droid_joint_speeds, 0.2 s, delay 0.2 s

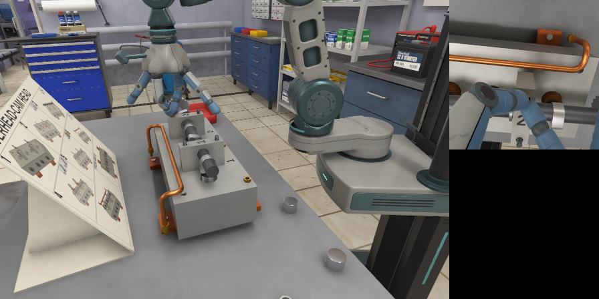R joints -15 9 7 92 -1 80 113, 576 81 178, 1 0 -100, -29 -96 -1, 0, tips 0 -7 155, 121 0 141, 0 8 155, -121 0 141. Torso joints 544. Base. Camera 386 738 413, 8 -88 -47, -100 -8 -3

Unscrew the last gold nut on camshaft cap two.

[0.29, -0.43, 0.01, -0.02, -0.01, 0.00, -2.09, 1.00, 0.000, 0.010, -0.009, 0.000, 0.000, 0.000, 0.000, -0.011, -0.009, 0.006, 0.000, 0.004, 0.000, 0.000, 0.000, 0.00]
